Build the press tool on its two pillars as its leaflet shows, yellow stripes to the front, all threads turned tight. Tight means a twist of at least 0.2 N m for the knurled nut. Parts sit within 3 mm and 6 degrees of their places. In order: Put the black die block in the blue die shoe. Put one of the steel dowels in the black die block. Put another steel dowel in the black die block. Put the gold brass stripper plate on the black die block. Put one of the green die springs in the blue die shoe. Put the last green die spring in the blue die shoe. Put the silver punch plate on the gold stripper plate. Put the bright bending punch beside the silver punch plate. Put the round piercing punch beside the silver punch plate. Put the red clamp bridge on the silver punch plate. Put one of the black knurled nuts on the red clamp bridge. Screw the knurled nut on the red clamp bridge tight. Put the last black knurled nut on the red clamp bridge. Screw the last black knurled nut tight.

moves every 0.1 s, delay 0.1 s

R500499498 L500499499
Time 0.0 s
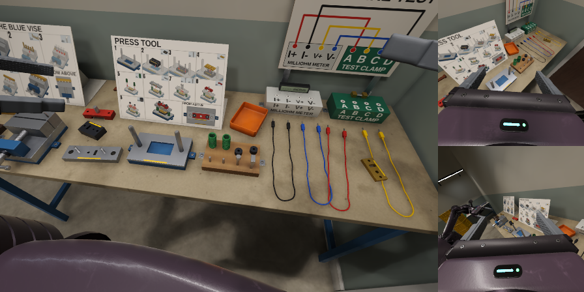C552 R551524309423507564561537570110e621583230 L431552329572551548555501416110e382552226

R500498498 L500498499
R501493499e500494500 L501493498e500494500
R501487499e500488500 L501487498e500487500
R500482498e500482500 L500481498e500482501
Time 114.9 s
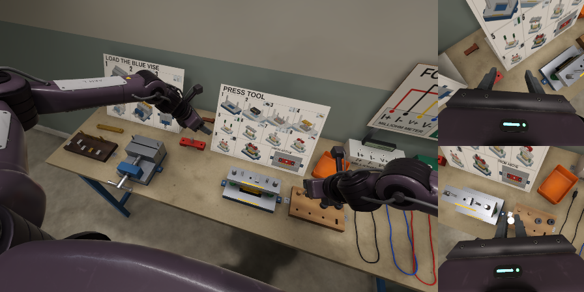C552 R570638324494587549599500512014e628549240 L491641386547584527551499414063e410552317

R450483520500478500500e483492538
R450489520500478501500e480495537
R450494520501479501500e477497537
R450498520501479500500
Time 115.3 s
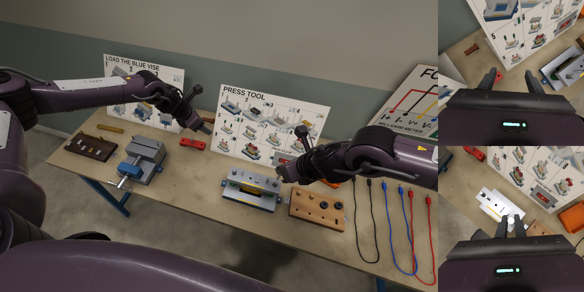C552 R548632333477587544589500545014e621546256 L491641386547584527551499414063e410552317

R457505516500482500500
R470515510500488501500
R485520505501494501500
R496519500501498500500
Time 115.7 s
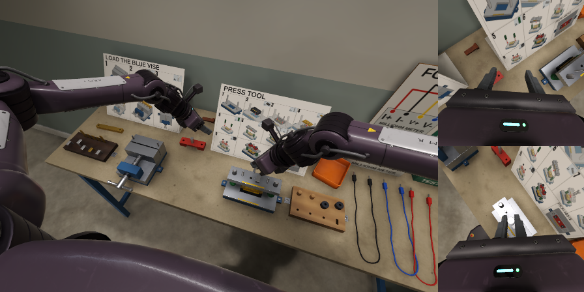C552 R532636340468587537576501565014e610547269 L491641385547584527551499414063e410552316

R501513498
hold
hold
hold
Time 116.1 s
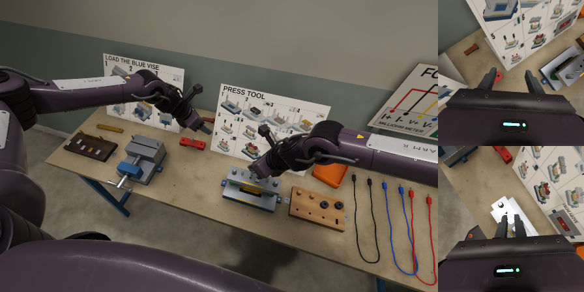C552 R531641340467587538576500565014e608550271 L491641386547584527551499414063e409552317

hold
hold
R502500498
R503500498
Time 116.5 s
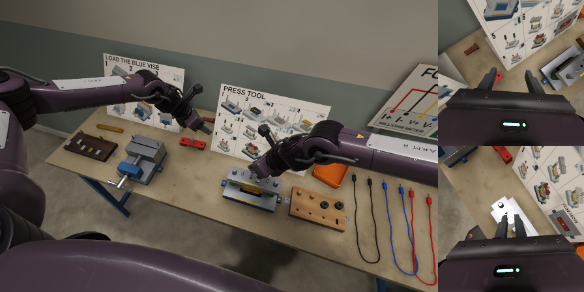C552 R531641340467587538576500565014e609550271 L491641386547584527551499414063e410552317

hold
hold
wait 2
R500501498
R500502498
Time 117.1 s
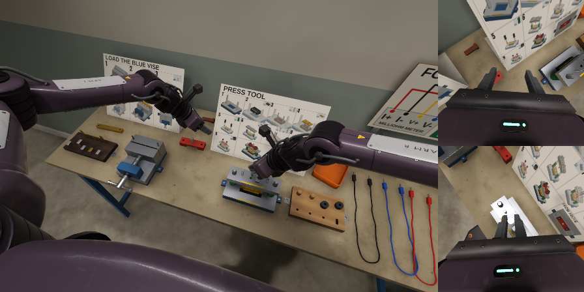C552 R532641340467587538576500565014e609550271 L491641386547584527551499414063e410552317

R500503498
R500503498
R500504498
R500504498
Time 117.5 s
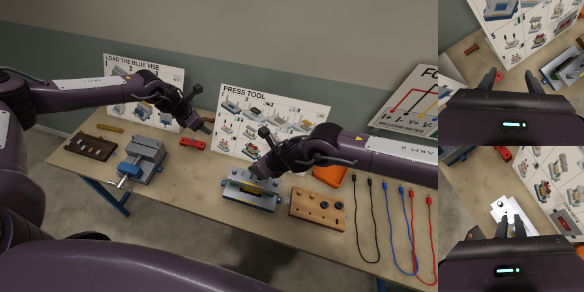C552 R531643340468587538576500565014e608551271 L491641386547584527551499414063e410552317

R500504498
R501504498
R501505499
R501505499
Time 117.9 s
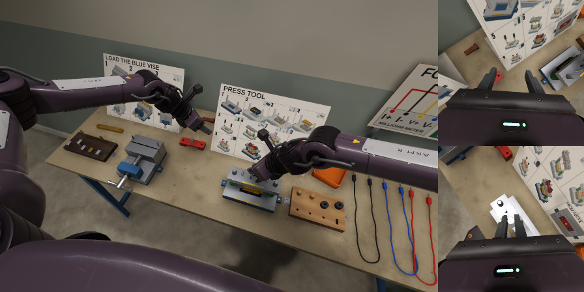C552 R531645340467587538576500565014e608553271 L491641386547584527551499414063e410552317

R501504499
R501504499
R501505499
R500505499
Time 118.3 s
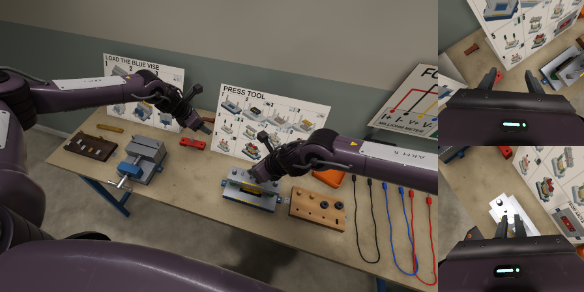C552 R531647340467587538576500565014e608554271 L491641386547584527551499414063e410552317

R500504499
R501504499
R501504498
R501504498
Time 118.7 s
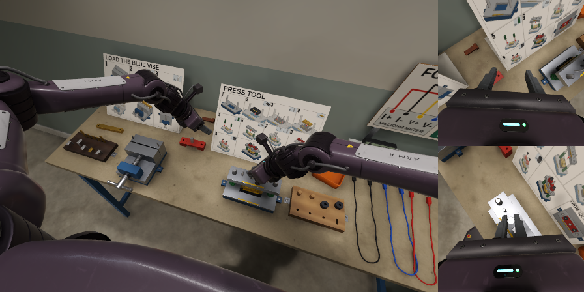C552 R531650340467587538576500565014e607555272 L491641386547584527551499414063e410552317

R501505499
R500505499
R500504499
R501504498
